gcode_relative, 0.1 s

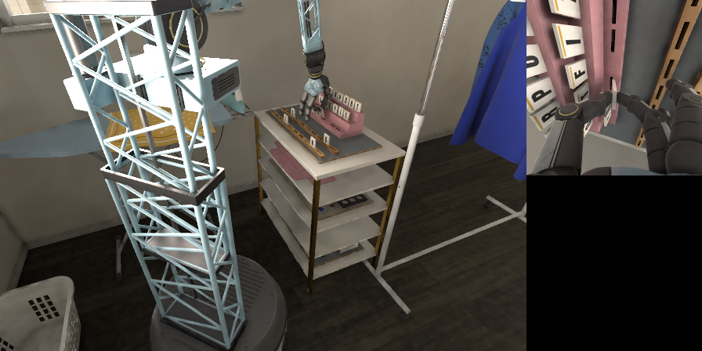R 830 -185 107, 28 -9 -95, -71 65 -27, 1, tips 0 -13 175, 30 94 176, 0 11 178, -30 95 176. Base. Camera -604 -570 709, 73 37 -57, 43 -90 -4

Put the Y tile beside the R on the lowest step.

G91 G1 X3.4 Y-0.8 Z-4.1 A0.3 B-0.1 C0.1 S0.0
